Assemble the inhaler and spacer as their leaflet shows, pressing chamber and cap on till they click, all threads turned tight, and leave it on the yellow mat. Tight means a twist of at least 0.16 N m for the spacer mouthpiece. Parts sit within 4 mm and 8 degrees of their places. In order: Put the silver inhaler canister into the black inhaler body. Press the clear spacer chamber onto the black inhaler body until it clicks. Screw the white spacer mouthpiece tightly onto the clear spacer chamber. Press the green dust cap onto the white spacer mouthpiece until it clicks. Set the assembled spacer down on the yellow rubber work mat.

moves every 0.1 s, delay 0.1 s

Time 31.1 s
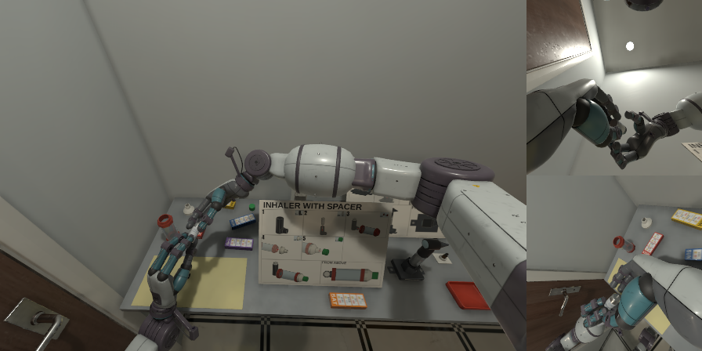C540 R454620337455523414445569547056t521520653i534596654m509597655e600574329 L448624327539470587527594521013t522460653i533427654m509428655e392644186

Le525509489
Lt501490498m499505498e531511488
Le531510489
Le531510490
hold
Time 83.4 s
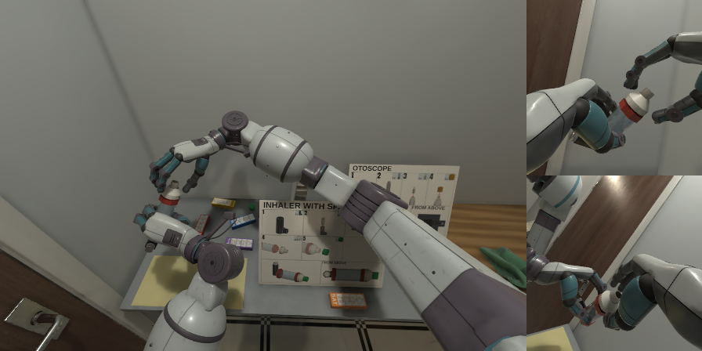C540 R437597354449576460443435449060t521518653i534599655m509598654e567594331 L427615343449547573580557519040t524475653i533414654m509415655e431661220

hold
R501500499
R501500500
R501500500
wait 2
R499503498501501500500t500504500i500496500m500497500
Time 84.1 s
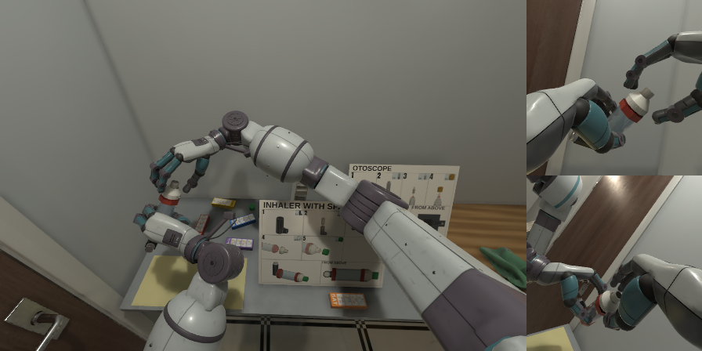C540 R437597354449576460443435449060t521518653i534599655m509598654e567594331 L427615343449547573580557519040t524475653i533414654m509415655e431661220

R498506496t500505500i500495500m500495500
R498506495i500495500
R498504497t500504500i500494500m500496500
Rt500504500i500494500m500496500
Ri500494500m500496500
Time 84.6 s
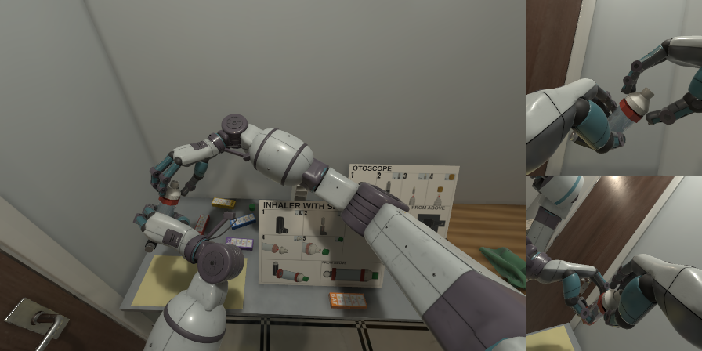C540 R436599353449577461443436449046t521524653i534590655m509592654e567595330 L427615343449547573580557519040t524475653i533414654m509415655e431661220

Rt500504500i500499500m500496501
Rt500499500m500496501
Rt501506499i499495499m500498499
R500501499499503499500t502521495i499487497m500492496
R500500499493516492500t503535490i498481495m499485494
R501499499486530485500t504538488i498480495m499483494e546492495
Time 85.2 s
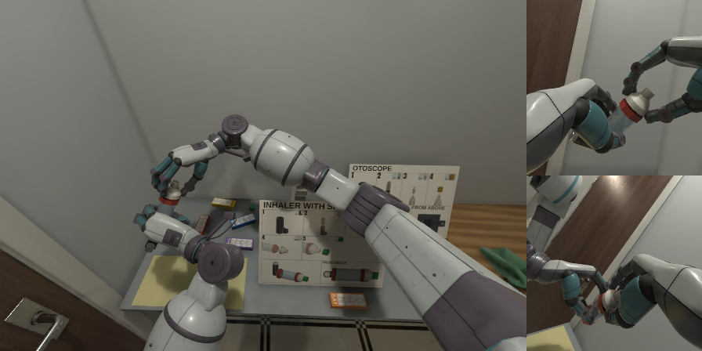C540 R436600352449577462436437456041t521527653i534587654m509589654e571596329 L427615343449547572580557519040t524475653i533414654m509415655e431661219

R502498498483536483500i497480494m499482494
R503498498483535484500i497480495e549469501
R501499498485531486500
R499499499487527489500t505537488
R499499499489524490500e523450508
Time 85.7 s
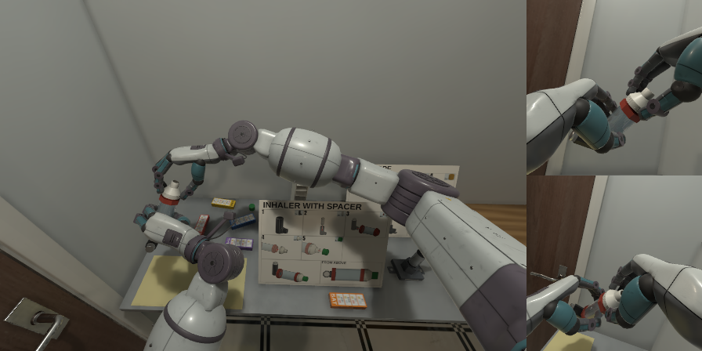C540 R436599352452582468412455516040t520528653i534587655m509588654e591580331 L427615344449547573580557519040t524475653i533414654m509415655e430661220

R500499499490522490500
R500497499490521490500
R500499498490520490500
R500499498491520490500e499468506
R500499499491520490500e496493503
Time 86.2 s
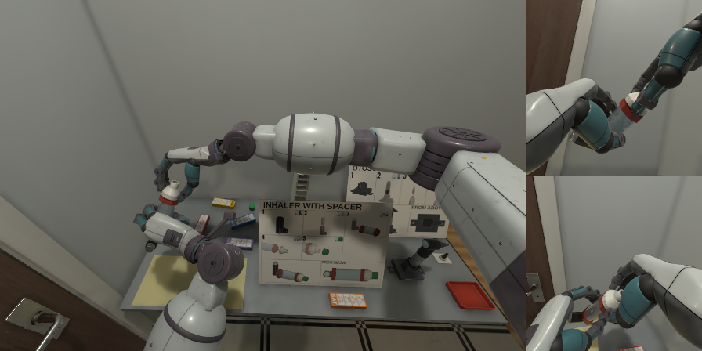C540 R436599352456585470419476553040t520528653i534587655m509589654e595556335 L427615344449546573580557519040t524475653i533414654m509415655e430661220

R499500500489523489500
R499498500487527487500
R498497500485531484500
R497499499482535482500
R497499500481539480500
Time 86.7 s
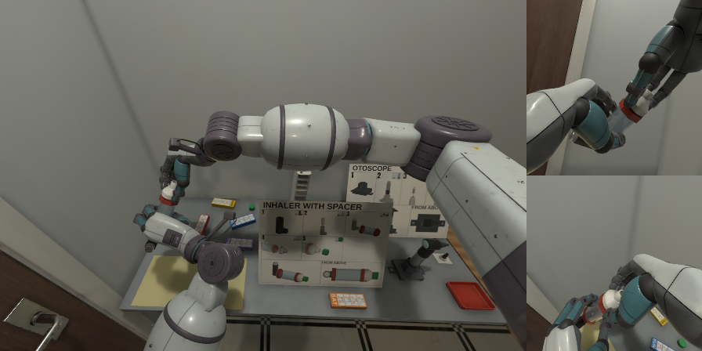C540 R436599352461587469453510588040t520528653i534587655m509589654e586553338 L427615343449547573580557519040t524475653i533414654m509415655e430661220

R497499500480540479500e449469513
R497499500480540478500
R498500500479540478500
R498500500479541478500e442479505
R498500501479541478500
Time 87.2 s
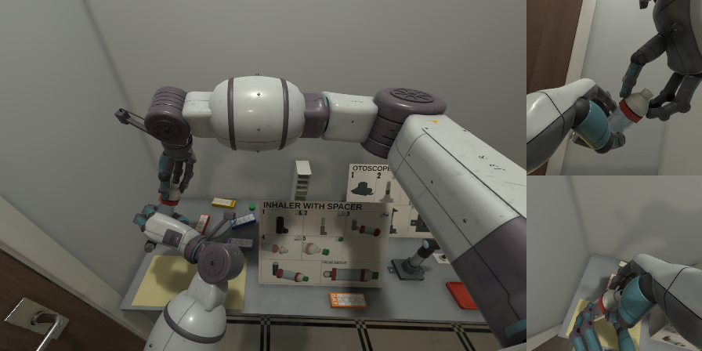C540 R436600352468587463529546584040t521528653i534587655m509589654e561542343 L427615343449547572580557520040t524475653i533414654m509415655e431661219

R498500500479540478500e445485500
R499502500479540478500e449479497
R499500500480537480500e454469495
R498498500487524487500
R499499499494510494500e485490497
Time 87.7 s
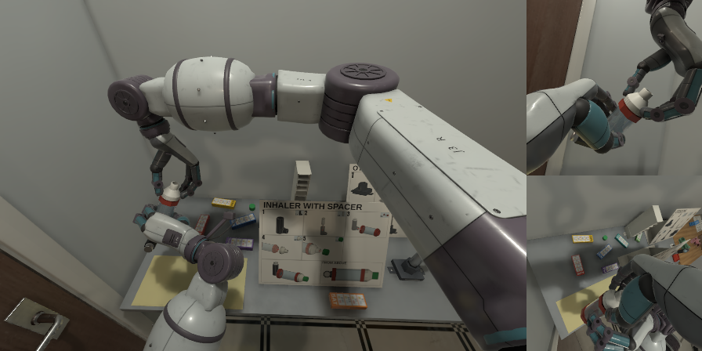C540 R436600352470584455583546532040t521528653i534587655m509589654e540531342 L427615343449546573580557520040t524474653i533414654m509415655e431661220

hold
hold
hold
hold
R498500500500498501500t503521495i499488497m500490497
